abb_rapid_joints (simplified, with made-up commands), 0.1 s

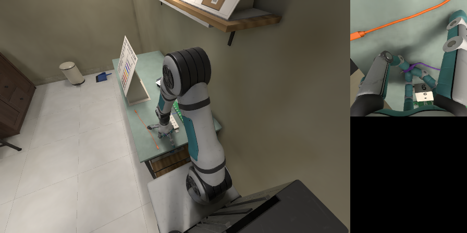R joints -2 27 129 1 24 68, 457 18 -1, 0 0 -100, 40 -92 0, 9, tips 0 -12 132, 108 -35 134, 7 10 132, -7 11 132, -106 -35 134. Torso joints 640. Base. Head -25 51. Camera 10 155 780, 57 -27 -78, -42 -91 0
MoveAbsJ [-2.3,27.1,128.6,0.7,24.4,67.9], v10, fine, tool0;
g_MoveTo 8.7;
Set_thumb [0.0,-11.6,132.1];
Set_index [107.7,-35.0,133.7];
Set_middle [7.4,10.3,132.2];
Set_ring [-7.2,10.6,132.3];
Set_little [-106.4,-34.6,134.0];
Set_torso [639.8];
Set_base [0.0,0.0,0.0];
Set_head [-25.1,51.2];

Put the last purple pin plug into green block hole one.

MoveAbsJ [-2.3,26.5,128.6,0.5,25.0,68.0], v30, fine, tool0;
g_MoveTo 0.0;
Set_thumb [0.0,-9.6,130.9];
Set_index [101.7,-33.0,138.7];
Set_middle [6.3,8.3,131.1];
Set_ring [-5.7,8.4,130.9];
Set_little [-102.2,-33.4,136.8];
